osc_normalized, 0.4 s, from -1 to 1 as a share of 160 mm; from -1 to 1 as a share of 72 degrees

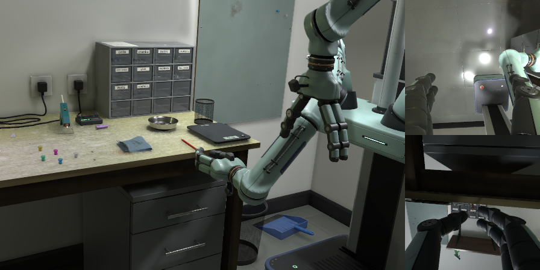R 574 -213 12, -8 -100 0, 100 -8 0, 20, tips 0 -22 177, 15 20 178, -15 21 179. L 580 235 199, 0 0 -100, 0 -100 0, 152, tips 0 92 177, 15 -91 178, -15 -91 178. Camera 1405 999 532, -53 -80 -29, -84 54 6

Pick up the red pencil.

[-0.002, -0.017, 0.000, 0.002, -0.002, 0.001, 0.74, 0.000, 0.000, 0.000, 0.000, 0.000, 0.000, 0.000, 0.000, 0.000, 0.000, 0.000, 0.000, 0.000, 0.000, 0.000, -1.00, 0.000, 0.000, 0.000, 0.000, 0.000, 0.000, 0.000, 0.000, 0.000]
